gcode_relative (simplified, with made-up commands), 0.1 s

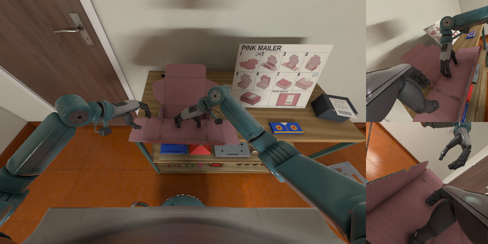R 491 -26 776, 1 1 -100, 3 100 1, 84, tips 15 -4 124, 21 94 126, 4 95 125. L 450 163 875, 1 -29 -96, -83 53 -17, 43, tips 15 -18 124, 22 -76 126, 4 -76 125. Base. Head 0 56. Camera 157 0 1300, 56 0 -83, 0 -100 0

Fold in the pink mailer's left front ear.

T1 G91 G1 X0.0 Y0.0 Z0.0 A0.0 B0.0 C0.0 S80.6
T1 M100 (thumb) 0.0 1.4 0.5
T2 G91 G1 X-5.9 Y1.2 Z-0.8 A1.2 B-1.6 C-3.5 S43.4
